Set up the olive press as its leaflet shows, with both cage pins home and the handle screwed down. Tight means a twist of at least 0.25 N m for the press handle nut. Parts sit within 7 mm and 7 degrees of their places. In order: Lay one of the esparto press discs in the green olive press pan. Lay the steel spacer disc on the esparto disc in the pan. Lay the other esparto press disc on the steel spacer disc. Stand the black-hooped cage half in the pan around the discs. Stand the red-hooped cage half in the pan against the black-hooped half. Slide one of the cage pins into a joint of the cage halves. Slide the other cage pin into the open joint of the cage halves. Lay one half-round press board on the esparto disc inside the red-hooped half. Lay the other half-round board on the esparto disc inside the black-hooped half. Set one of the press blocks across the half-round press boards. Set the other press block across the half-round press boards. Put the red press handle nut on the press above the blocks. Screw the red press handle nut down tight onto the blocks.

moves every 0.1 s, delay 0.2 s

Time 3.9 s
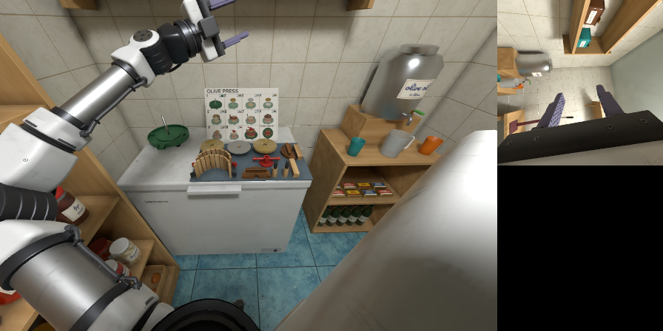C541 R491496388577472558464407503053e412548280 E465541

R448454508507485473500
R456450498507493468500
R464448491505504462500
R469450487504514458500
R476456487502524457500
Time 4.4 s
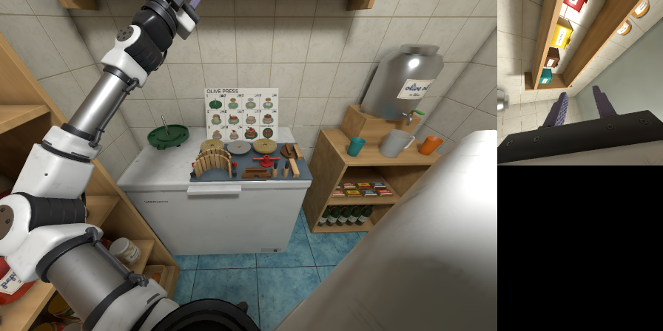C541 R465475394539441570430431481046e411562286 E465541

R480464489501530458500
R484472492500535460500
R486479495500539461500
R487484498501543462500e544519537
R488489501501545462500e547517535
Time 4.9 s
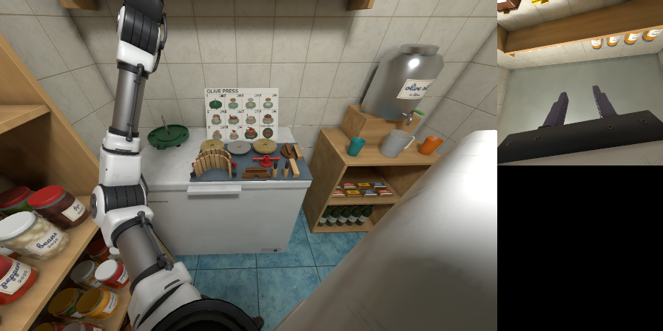C541 R454456389518420557403495524046e425577306 E465541

R488495504502544464500e546517529
R488499505503542465500e544513525
R487505508503542466500e544513522
R488509511504542467500e546511520
R489513514505542467500
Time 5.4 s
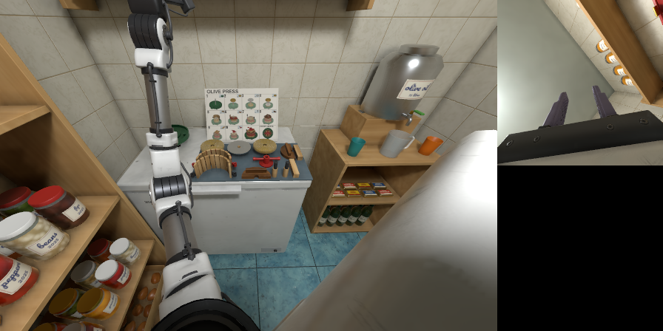C541 R448453391503412547460542582046e446584321 E465541

R491517515506541467500
R492522518506540468500
R493524521506539468500
R496529523507540466500
R500533525507541465500
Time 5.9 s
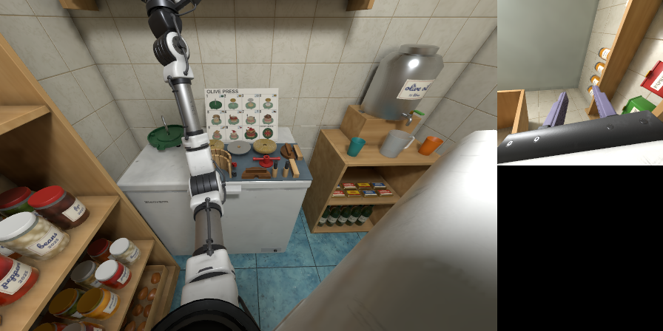C541 R443463400483412544555528578046e473591330 E465541

R504535525507539466500
R507533523507537468500
R511531519506535469500e571485494
R514529515506534470500e577472489
R520529511505536470500
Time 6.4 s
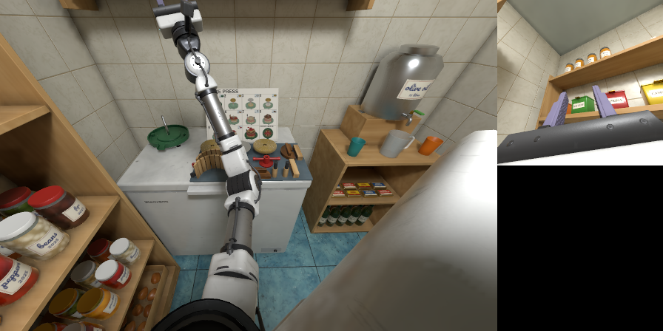C541 R445478411467420551594480529046e495592330 E465541

R522531507504537470500
R523539502499537471500
R522548498492536475500
R522558497484532481500e539440462
R521566498478526487500e523450469
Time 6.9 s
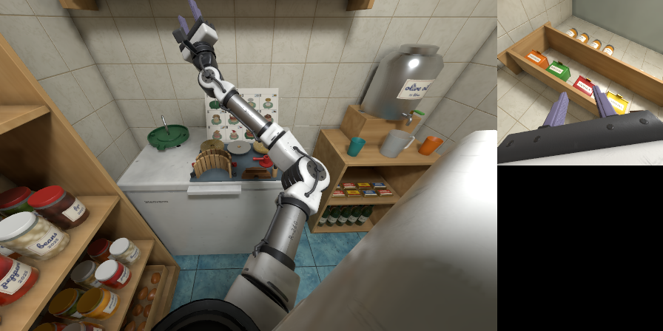C541 R455494413468435569571435472046e533572319 E465541

R521572497474522491500e513461476
R522573495473520493500e508480485
R520570492473517495500e506496493
R517567489473514496500e503497496
R516566484472513497500e502499498
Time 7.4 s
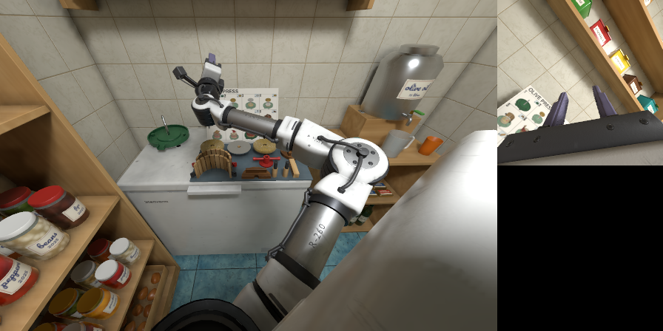C541 R467528411494474596543412479046e546550305 E465541

R515567477471513497500e501507502
R513569470470512496500e500508503
R510566464469511496500e497501503
R508560459470510496500e496496502
R506553456471509496500e495496503
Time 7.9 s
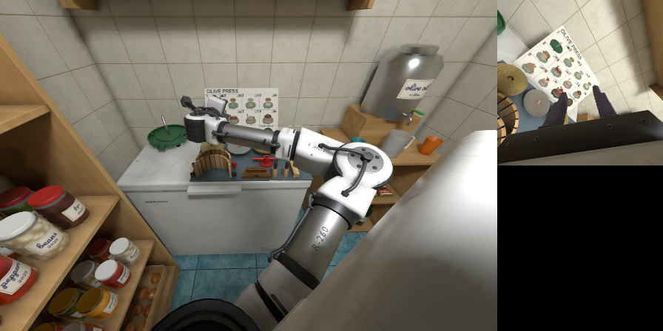C541 R477567398519528594535408520046e548552304 E465541

R504546454472507495500
R503539455474506495500
R501528463480505496500
R500518474486503498500
R499508487493501499500
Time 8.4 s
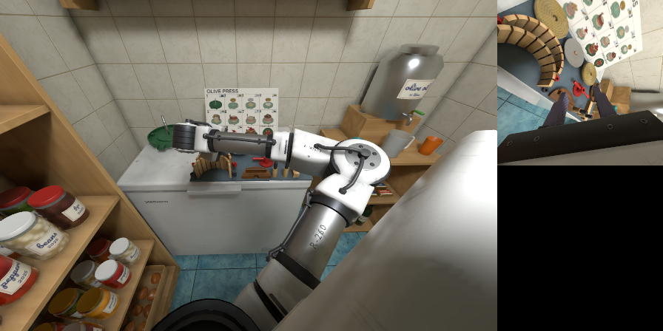C541 R480589376534563570531422555046e546551305 E465541

R499502495
hold
hold
hold
hold
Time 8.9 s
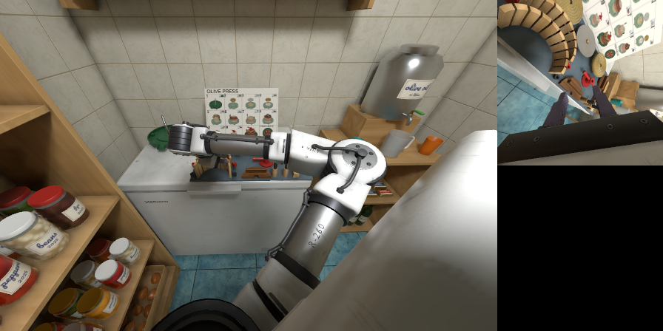C541 R480591372535567566531426559046e546551305 E465541

R499500501
hold
R499500501
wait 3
B503499498
B513497490
B528493480
B543488469
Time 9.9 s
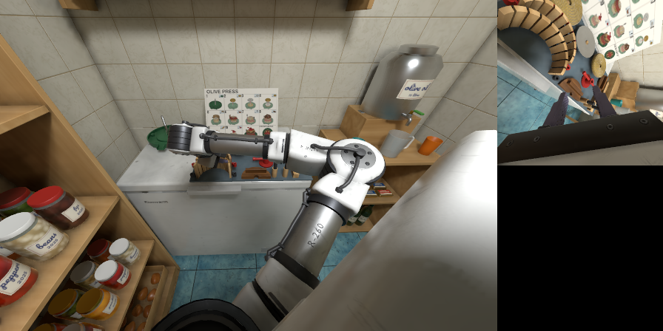C540 R479591373535567566531426559046e545551306 E465541

B553485462
B559483457
B560482456
B558483458
B550485463
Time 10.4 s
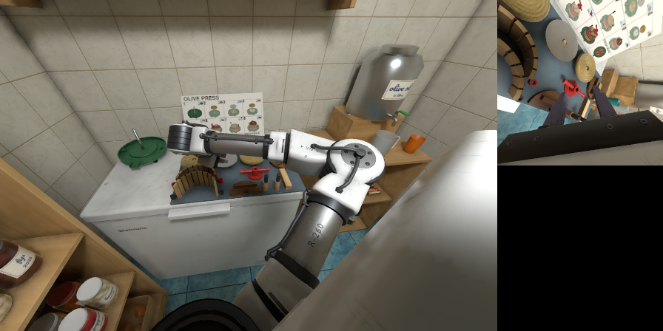C541 R480591372535567566531426559046e545551303 E465541

B540489470
B526493480
B511497491
hold
hold
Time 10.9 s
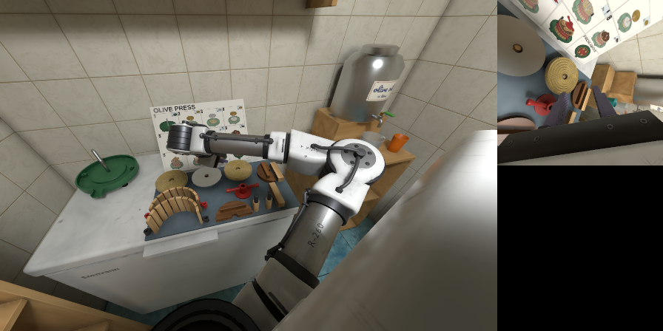C541 R480592372535567565531426560046e545551305 E465541

hold
hold
hold
hold
E502500
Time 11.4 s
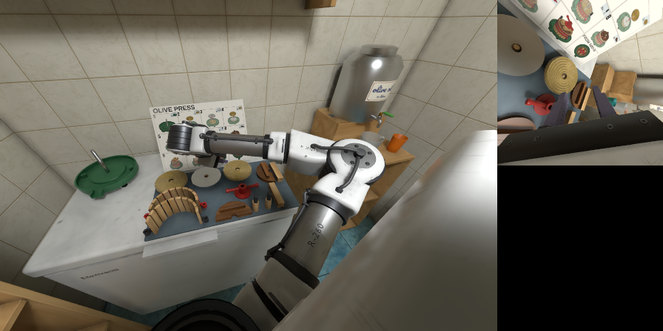C541 R479591372535567566531426559046e545551306 E465541

E519500
E548500
E578500
E595500
E589500
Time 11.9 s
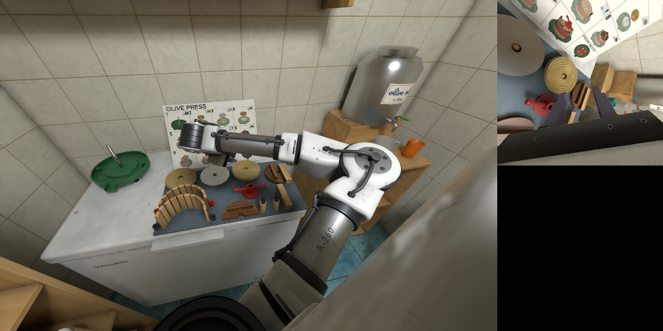C541 R501591374544567560539426554046e556551298 E474541

E562500
hold
hold
hold
hold
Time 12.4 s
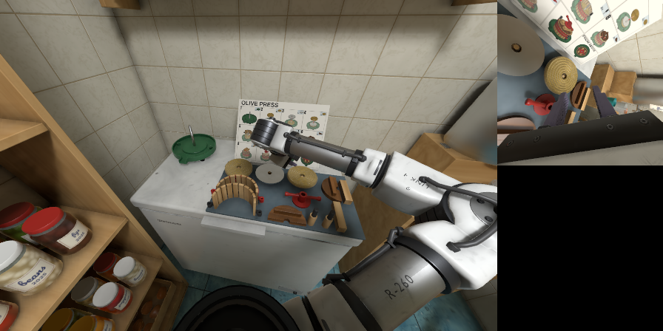C541 R545591366560567544554426540046e575551277 E492541

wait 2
R499514500
R499529501
R498541502
R498543502500501500500e501519510
R498537501e500516509
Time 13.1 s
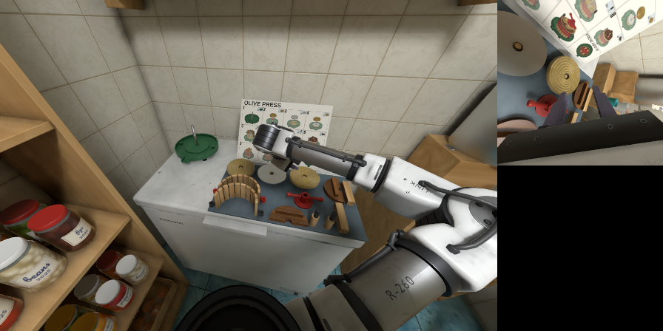C541 R546599366561567543554426539046e576556278 E492541

R499527500e500512506
R499514500e501507502
Re500500500
R500500500
hold
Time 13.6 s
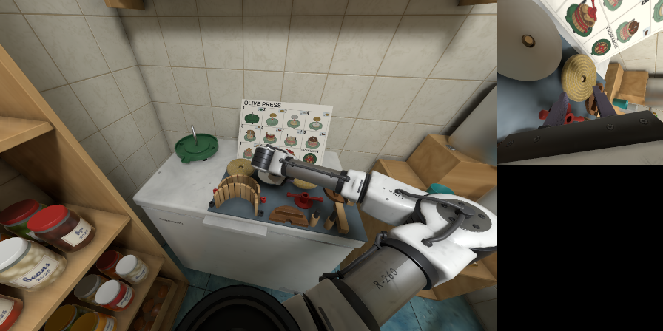C541 R546613366561567542555426539046e576561281 E492541

hold
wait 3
R500500499
hold
hold
hold
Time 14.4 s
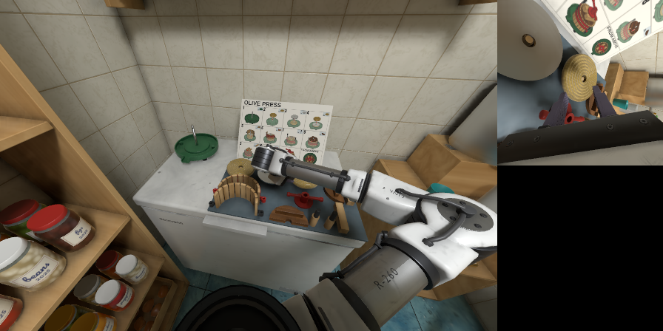C541 R546613366561567542555426539046e576561281 E492541

R500512500
R501523500501500501500
R504526503
R508521505
R509515506
R509512506
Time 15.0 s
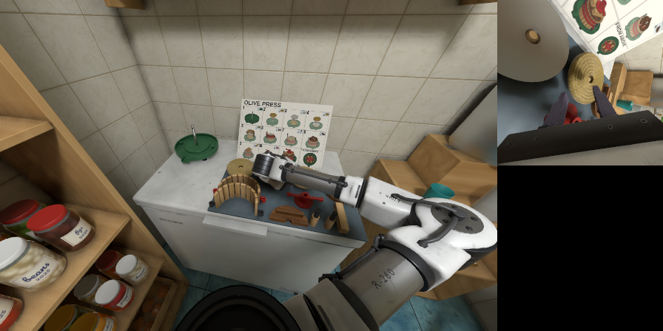C541 R546620366560567543555426538046e577565281 E492541

R508509506
R508507506500500499500
R506500504502500497500
R504492503504500494500
R503488502506500492500e497491504
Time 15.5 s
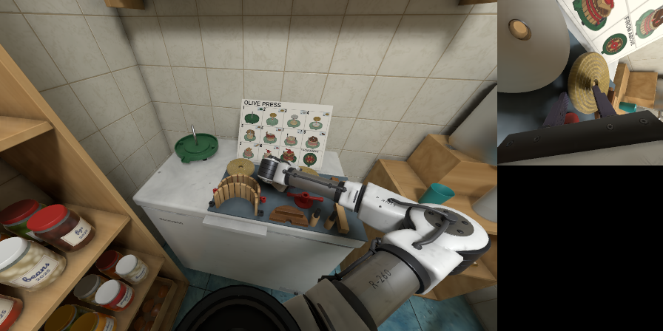C541 R551626370561566543555425538046e578568281 E492541

R503489503507500491500e496489505
R505492503506500491500e497492504
R507494505505500493500
R507495505504500495460
R505497504502500498460
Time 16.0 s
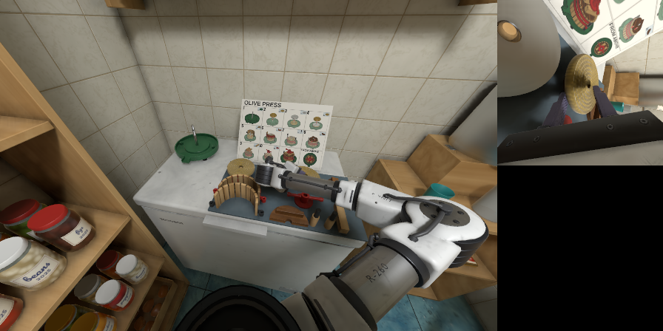C541 R552622370568555548545416531048e576565283 E492541

R504498503501500499460
hold
R502501501500500500463
hold
hold
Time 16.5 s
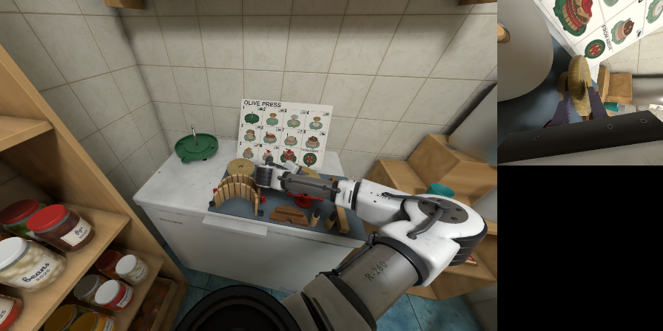C541 R554620371571550550541414528022e576564283 E492541

hold
hold
hold
R500488500502500496500
R500475500505500493500
R500465500506500491500
